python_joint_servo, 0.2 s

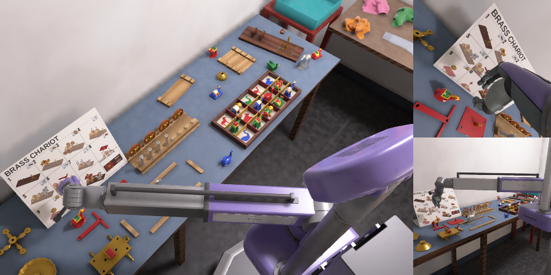R joints -55 89 280 -33 -68 44, 600 633 170, 4 -17 -98, 97 25 0, 29, tips 16 26 122, 23 70 123, 6 69 123, -9 31 78, -18 32 70. Torso joints 682. Base. Camera -113 593 1405, 46 -35 -82, -55 -84 5
arm.servo_j([-0.960, 1.558, 0.280, -0.568, -1.186, 0.768])
arm.gripper.move(0.029)
arm.move_thumb(0.016, 0.026, 0.122)
arm.move_index(0.023, 0.070, 0.123)
arm.move_middle(0.006, 0.069, 0.123)
arm.move_ring(-0.009, 0.031, 0.078)
arm.move_little(-0.018, 0.032, 0.070)
torso.move(0.682)
base.move(0.000, 0.000, 0.000)

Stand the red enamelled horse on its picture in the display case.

arm.servo_j([-1.005, 1.545, 0.299, -0.582, -1.199, 0.822])
arm.move_thumb(0.015, 0.026, 0.122)
arm.move_little(-0.018, 0.032, 0.071)
